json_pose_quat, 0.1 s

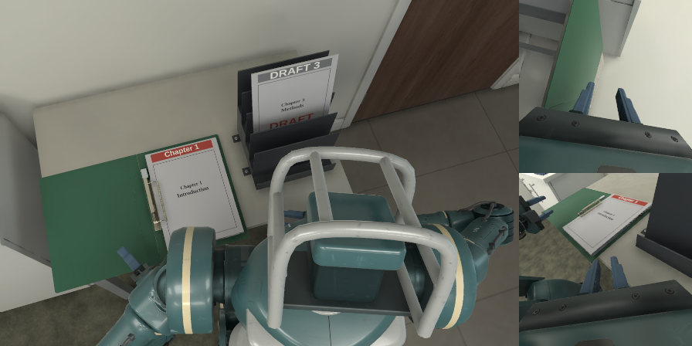R 254 19 82, 28 82 -50, 94 -33 -1, 20. L 166 413 77, 73 67 -14, 11 9 99, 40. Base. Camera -75 139 1235, 37 -5 -93, -2 -100 5
{"right": {"position": [0.254, 0.019, 0.082], "rotation": [0.291, -0.709, -0.499, -0.406], "gripper": 0.020}, "left": {"position": [0.166, 0.413, 0.077], "rotation": [0.258, 0.307, 0.690, 0.603], "gripper": 0.040}, "base": [0.000, 0.000, 0.000]}

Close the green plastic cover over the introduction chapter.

{"right": {"position": [0.255, 0.019, 0.082]}, "left": {"position": [0.117, 0.427, 0.042], "rotation": [0.252, 0.288, 0.681, 0.624]}}
